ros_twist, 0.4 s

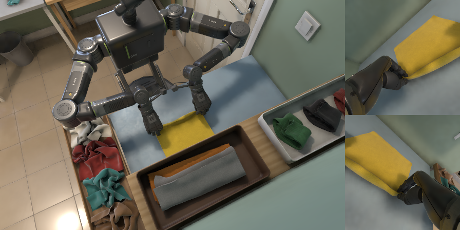R 481 -96 36, 3 0 -100, 100 -1 3, 0, tips 14 37 125, 22 51 126, 4 54 126, -13 47 122, -27 49 110. L 492 128 36, 4 0 -100, -100 1 -4, 0, tips 16 -36 125, 23 -51 126, 3 -52 126, -13 -47 122, -28 -49 109. Base. Camera 844 -173 1043, -36 16 -92, 46 89 -3

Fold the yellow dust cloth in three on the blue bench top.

right_twist: {linear: {x: 0.014, y: -0.002, z: 0.025}, angular: {x: 0.00, y: 0.15, z: 0.00}}
right_gripper: {position: 0.000}
right_thumb: {thumb_x: 0.000, thumb_y: 0.000, thumb_z: 0.000}
right_index: {index_x: 0.000, index_y: 0.000, index_z: 0.000}
right_middle: {middle_x: 0.000, middle_y: 0.000, middle_z: 0.000}
right_ring: {ring_x: 0.000, ring_y: 0.000, ring_z: 0.000}
right_little: {little_x: 0.000, little_y: 0.000, little_z: 0.000}
left_twist: {linear: {x: 0.014, y: 0.001, z: 0.026}, angular: {x: 0.00, y: 0.16, z: 0.00}}
left_gripper: {position: 0.000}
left_thumb: {thumb_x: 0.000, thumb_y: 0.000, thumb_z: 0.000}
left_index: {index_x: 0.000, index_y: 0.000, index_z: 0.000}
left_middle: {middle_x: 0.000, middle_y: 0.000, middle_z: 0.000}
left_ring: {ring_x: 0.000, ring_y: 0.000, ring_z: 0.000}
left_little: {little_x: 0.000, little_y: 0.000, little_z: 0.000}
cmd_vel: {linear: {x: 0.000, y: 0.000}, angular: {z: 0.000}}
